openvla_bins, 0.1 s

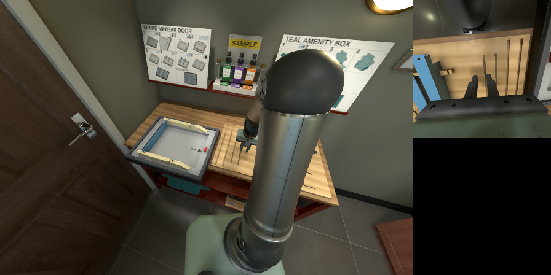R 199 62 727, 0 65 76, -95 -24 20, 19. Base. Camera 698, 0 -66 -75

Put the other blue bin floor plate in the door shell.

149 130 126 128 128 128 44 128 128 128
